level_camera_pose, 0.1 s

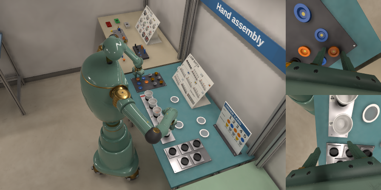R 199 1393 936, -1 100 0, 80 1 60, 85. L -22 1524 1636, 1 100 1, -80 0 61, 47. Base. Camera 1547, 1 73 68, 100 -2 0
R550848484499600500580501560085 L494881659501600501420500561047 B500500500

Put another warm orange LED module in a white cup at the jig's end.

hold
